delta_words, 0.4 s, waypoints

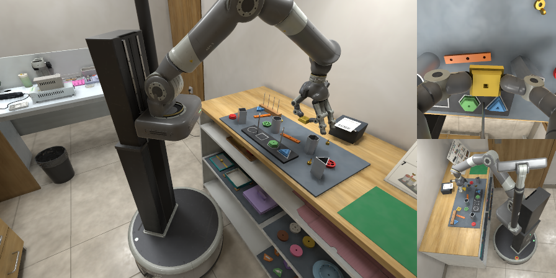R 430 474 817, 0 100 -1, 53 0 -85, 33, tips 0 -29 158, 30 108 169, 0 26 160, -30 105 171. Base. Camera 605, -1 58 82, 100 2 0

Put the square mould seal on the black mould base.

R left 77 up 41 away 6 cw 41 tipleft 1 close 15t500508497i500491505m500487495r500492504 B500500500
